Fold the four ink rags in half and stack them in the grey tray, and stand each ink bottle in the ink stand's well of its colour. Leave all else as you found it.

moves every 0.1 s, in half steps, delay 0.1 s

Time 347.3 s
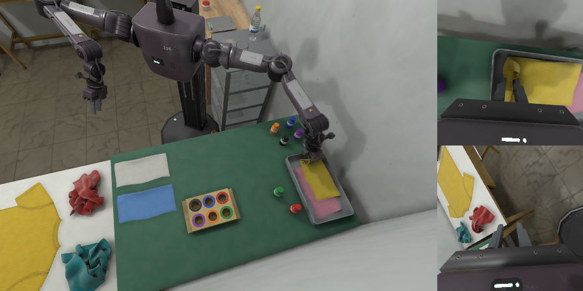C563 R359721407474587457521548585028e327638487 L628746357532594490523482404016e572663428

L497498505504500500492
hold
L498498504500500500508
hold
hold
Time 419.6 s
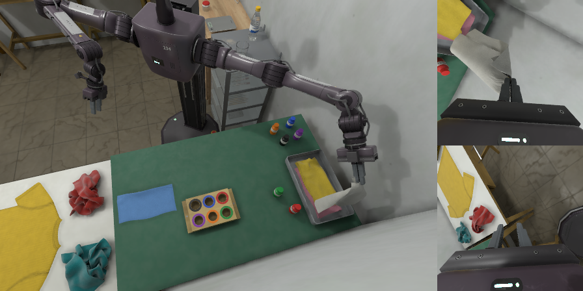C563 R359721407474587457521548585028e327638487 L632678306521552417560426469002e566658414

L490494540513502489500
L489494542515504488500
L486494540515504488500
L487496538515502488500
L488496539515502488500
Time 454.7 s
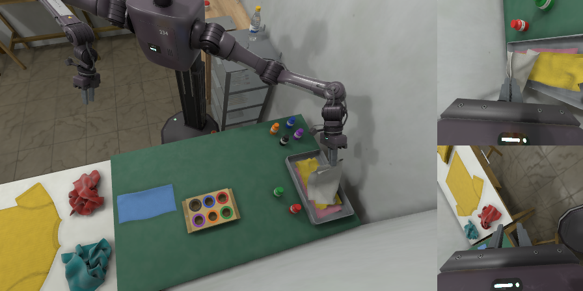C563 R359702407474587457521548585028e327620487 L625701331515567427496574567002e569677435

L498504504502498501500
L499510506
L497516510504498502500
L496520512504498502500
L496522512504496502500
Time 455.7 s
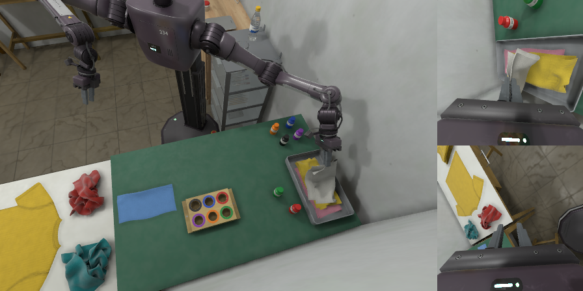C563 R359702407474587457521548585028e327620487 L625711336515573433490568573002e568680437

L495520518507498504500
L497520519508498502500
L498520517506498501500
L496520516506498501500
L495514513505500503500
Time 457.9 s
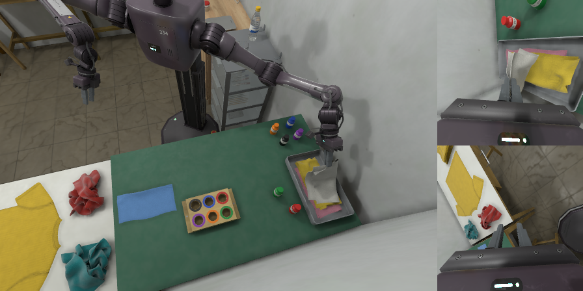C563 R359702407474587457521548585028e327620487 L625706333516571431490570570002e568678434

L503460472488502496500
L502460470487502495500
L502460470487504495500
L503462468486504497500
L503462468486504497500
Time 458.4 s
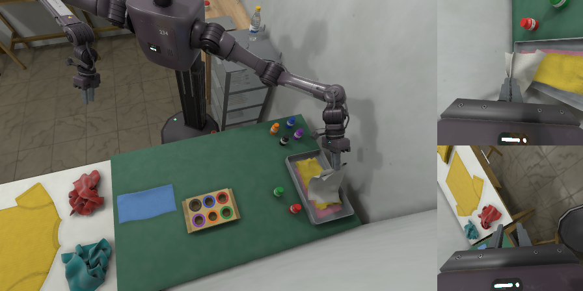C563 R359702407474587457521548585028e327620487 L626696324517562423495578562002e568675431

L503462468487504495500
L503464468487506495500
L502466467487506495500
L503472468488504498500
L503476468488504498500
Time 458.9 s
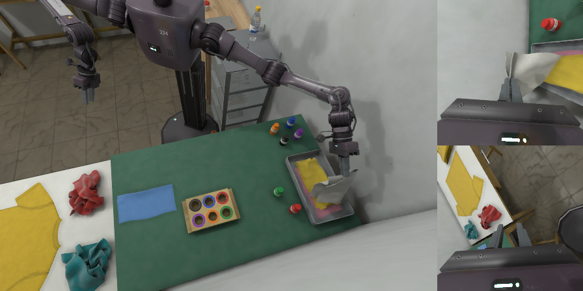C563 R359702407474587457521548585028e327620487 L628687313515551416500585552002e569668425

L503478468488504496500
L503482468488504496500e500464479
L502484467488504496500e498460478
L500490470490502497500
L502494479492500498500
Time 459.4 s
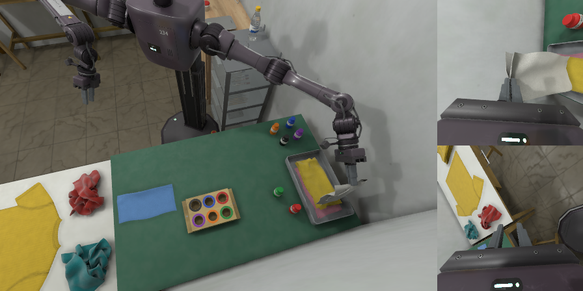C563 R359702407474587457521548585028e327619487 L629683303513542410504590543002e568659419

L500502482494500499500
L499502486496502500500
L503500490
Re502498496 L502504492497500501500e489486478
L498508490496500500500e488502476
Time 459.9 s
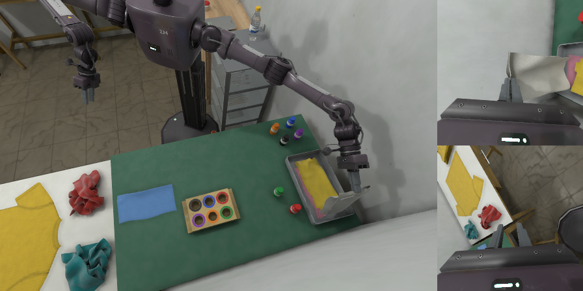C563 R359702407474586457521548585028e327619486 L631682298513538408505592538002e565653414

L499504488496502498500e487502473
L501492489496502498500e484490471
L500494491496500498500e479494471
L498492495
hold
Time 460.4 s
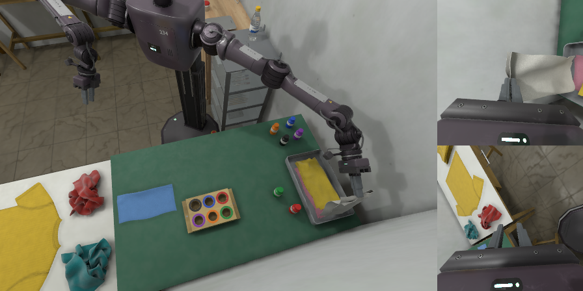C563 R359702407474587457521548585028e327620487 L631684294513534407505593535002e562652407

hold
hold
hold
hold
hold
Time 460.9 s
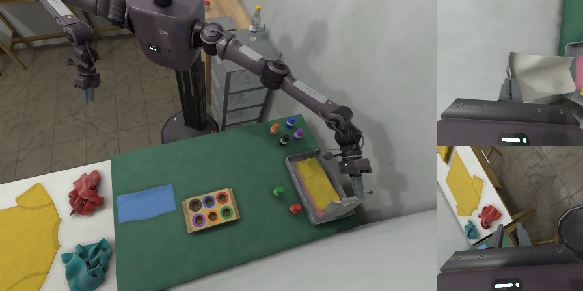C563 R359702407474587457521548585028e327620487 L631683294513534407506593535002e562652407

hold
hold
hold
hold
hold
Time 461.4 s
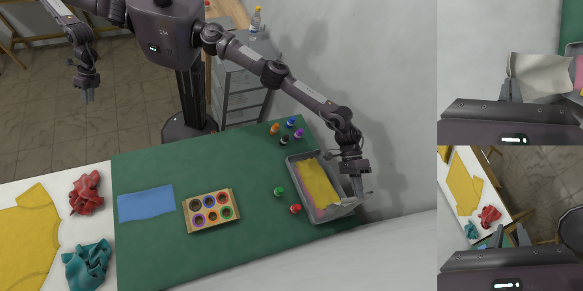C563 R359702407474587457521548585028e327620487 L631683294513534407506593535002e562652407

hold
L497496505498502499500
hold
hold
hold
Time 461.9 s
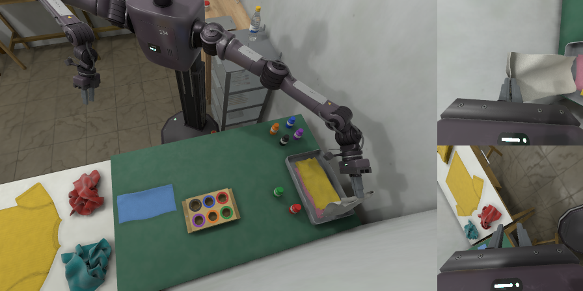C563 R359702407474587457521548585028e327620487 L631683294512534407506594535002e561652407

hold
L495498504500500500500
hold
L497496505
hold
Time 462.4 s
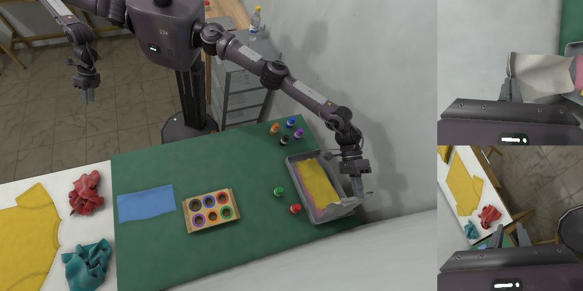C563 R359702407474587457521548585028e327620487 L631684294512534407506593535002e561652407

hold
hold
hold
hold
hold
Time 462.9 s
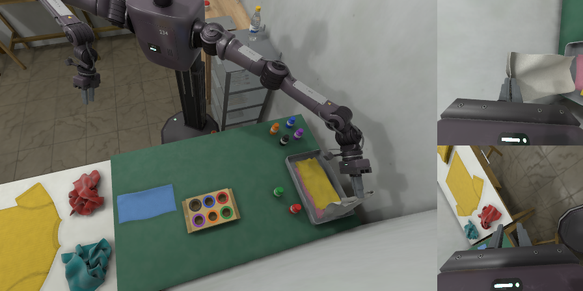C563 R359702407474587457521548585028e327620487 L631683294512534407506593535002e561652407

hold
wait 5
L497500505
L496504507
L494508511500498500500
L495512513502498501500e505508507
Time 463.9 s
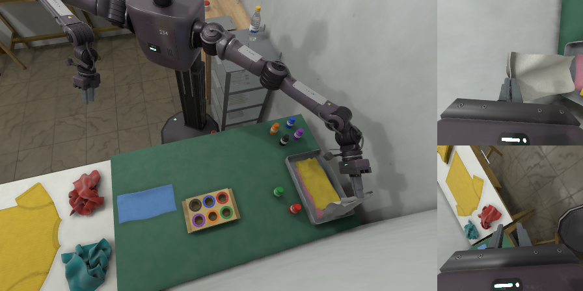C563 R359702407474587457521548585028e327620487 L631685294512534407506593535002e561653407

L495512513502498501500e509512514
L499506515501498498500e508510511
L506498519501494498500e501504503
L503500520503494499500e499502497
L483512516504502502500e499506497
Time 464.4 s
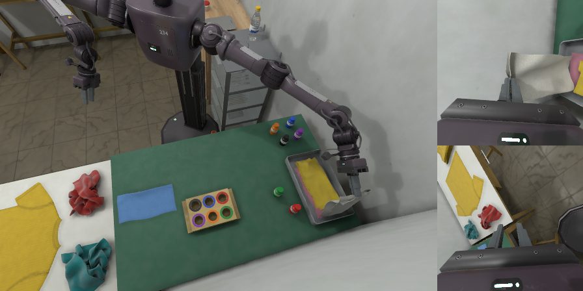C563 R359702407474587457521548585028e327620487 L633687297516536408505593537002e562655409

Re500498496 L469516507505504503500e501526507
Re500498496 L476510508e506542519
Re498498495 L495498522502498501500e509546530
L506492535502496501500e509542534
L508496540504494500500
